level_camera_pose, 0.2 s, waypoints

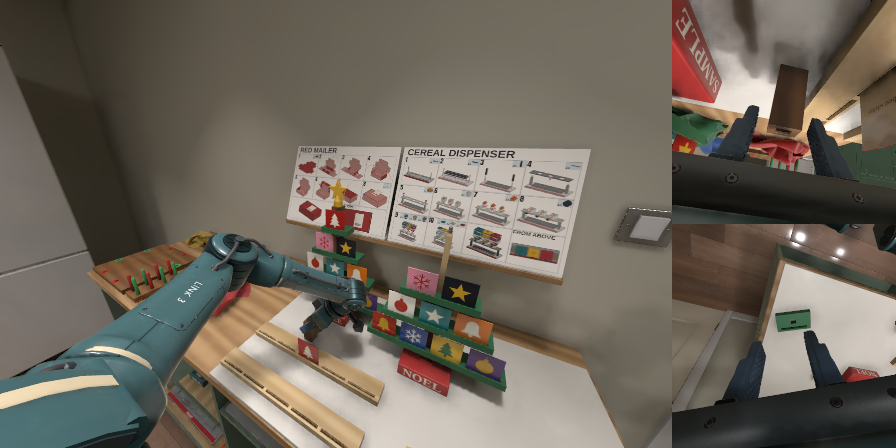R 427 325 10, -1 98 18, -100 -1 1, 42. L -76 509 532, -57 75 35, -52 0 -86, 52. Base. Head 31 20. Camera 582, 0 34 94, 100 0 0
R607581252499598518400499501042 L481627383443575535448500414052 B500500500 E500500

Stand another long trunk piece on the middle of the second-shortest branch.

R607581252500598519400500501042 L480628383443575535448500415052 E499500
